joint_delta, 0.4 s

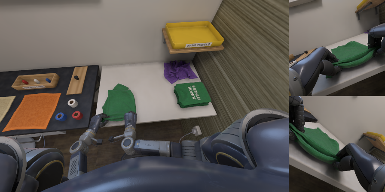R joints -26 3 -53 73 -68 -76 98, 350 71 829, 50 -5 -87, 87 0 50, 1, tips 15 36 125, 22 54 127, 2 51 128, -13 48 122, -28 49 110. L joints -6 -31 26 87 110 -42 -91, 350 225 829, 46 -42 -79, -87 0 -50, 2, tips 15 -35 125, 21 -53 126, 1 -53 126, -13 -47 121, -27 -49 109. Torso joints 692. Base. Head -6 60. Camera 97 -6 1536, 50 -5 -87, -11 -99 0

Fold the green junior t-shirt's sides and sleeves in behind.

R492497493489477488525499t501510494i499502498m502507498r500516501l499515501 L523498493489527476460498t502491494i500498498m502494498r500485501l498488501 B500500500
